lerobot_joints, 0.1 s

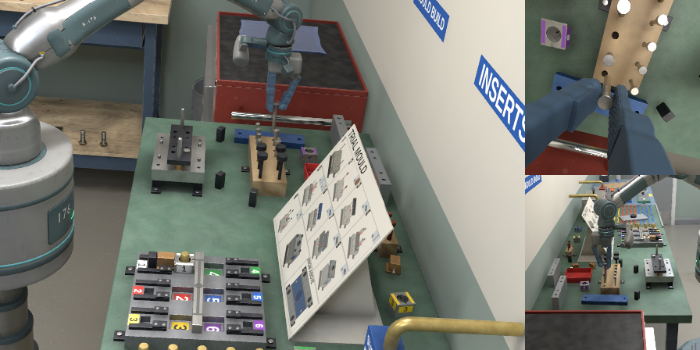R joints -43 54 63 0 62 -59, 550 486 140, 1 0 -100, -98 -20 -1, 14. Torso joints 276. Base. Camera 741 -1396 967, -9 87 -48, 98 16 11
{"j1.pos": -43.1, "j2.pos": 54.3, "j3.pos": 62.6, "j4.pos": -0.1, "j5.pos": 62.3, "j6.pos": -58.5, "grip.pos": 16, "t1.pos": 275.8, "forward.pos": 0.0, "left.pos": 0.0, "turn_left.pos": 0.0}

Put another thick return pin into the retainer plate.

{"j1.pos": -43.7, "j2.pos": 47.0, "j3.pos": 72.7, "j4.pos": -0.1, "j5.pos": 59.9, "j6.pos": -57.9, "grip.pos": 0, "t1.pos": 275.8, "forward.pos": 0.1, "left.pos": 0.2, "turn_left.pos": 0.0}
